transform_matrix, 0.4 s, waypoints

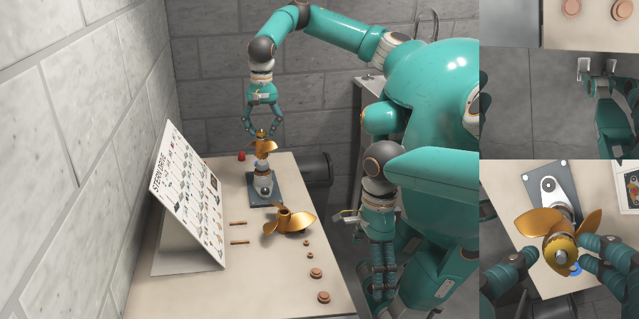R 440 -155 1009, 1 1 -100, 96 -27 1, 37, tips 0 -28 146, 12 26 147, -12 26 147. L 277 307 907, 0 0 -100, 0 -100 0, 126, tips 0 75 145, 12 -74 147, -12 -74 147. Base. Camera 535 842 1453, -2 -88 -47, -100 5 -5
right matrix: 0.265 0.964 0.015 0.440 0.964 -0.265 0.008 -0.155 0.012 0.012 -1.000 1.009; gripper: 0.037; thumb: 0.000 -0.028 0.146; index: 0.012 0.026 0.147; middle: -0.012 0.026 0.147
left matrix: 1.000 0.001 -0.001 0.277 0.001 -1.000 -0.003 0.307 -0.001 0.003 -1.000 0.907; gripper: 0.126; thumb: 0.000 0.075 0.145; index: 0.012 -0.074 0.147; middle: -0.012 -0.074 0.147
base: 0.000 0.000 0.000

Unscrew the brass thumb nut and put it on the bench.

right matrix: 0.944 0.329 0.014 0.441 0.329 -0.944 0.009 -0.154 0.016 -0.004 -1.000 1.007; gripper: 0.036; index: 0.012 0.026 0.146
left matrix: 1.000 0.001 -0.003 0.276 0.001 -1.000 -0.003 0.307 -0.003 0.003 -1.000 0.907
